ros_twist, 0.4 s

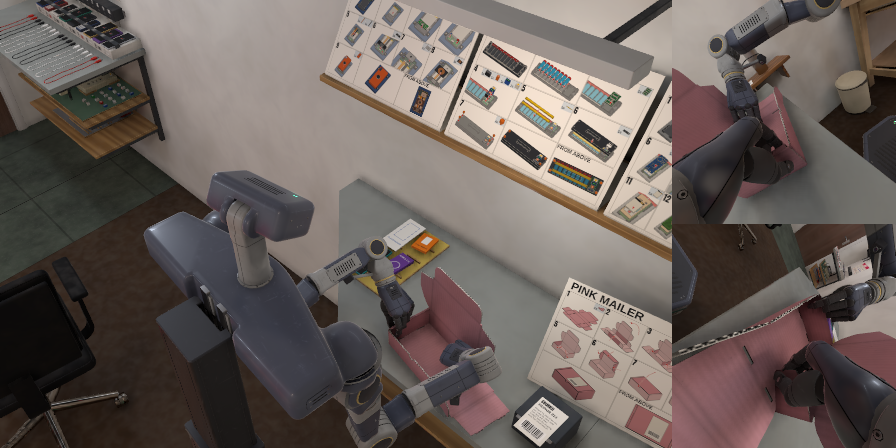R 498 -152 21, 44 0 -90, -13 99 -7, 0, tips 27 54 117, 18 60 125, 4 51 121, -12 55 122, -27 56 109. L 442 50 43, -10 -17 -98, 11 98 -18, 0, tips 15 -40 125, 16 -60 124, 6 -46 63, -10 -43 56, -22 -42 51. Base. Camera -369 -809 1545, 44 59 -68, 78 -63 -5

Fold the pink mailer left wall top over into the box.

right_twist: {linear: {x: 0.001, y: 0.001, z: 0.000}, angular: {x: 0.00, y: 0.00, z: 0.00}}
right_gripper: {position: 0.000}
right_thumb: {thumb_x: 0.000, thumb_y: 0.000, thumb_z: 0.000}
right_index: {index_x: 0.000, index_y: 0.000, index_z: 0.000}
right_middle: {middle_x: 0.000, middle_y: 0.000, middle_z: 0.000}
right_ring: {ring_x: 0.000, ring_y: 0.000, ring_z: 0.000}
right_little: {little_x: 0.000, little_y: 0.000, little_z: 0.000}
left_twist: {linear: {x: 0.000, y: 0.003, z: 0.001}, angular: {x: -0.51, y: 0.07, z: 0.04}}
left_gripper: {position: 0.000}
left_thumb: {thumb_x: 0.002, thumb_y: 0.003, thumb_z: 0.002}
left_index: {index_x: 0.000, index_y: 0.000, index_z: 0.000}
left_middle: {middle_x: 0.000, middle_y: 0.000, middle_z: 0.000}
left_ring: {ring_x: 0.000, ring_y: 0.000, ring_z: 0.000}
left_little: {little_x: 0.000, little_y: 0.000, little_z: 0.000}
cmd_vel: {linear: {x: 0.000, y: 0.000}, angular: {z: 0.000}}
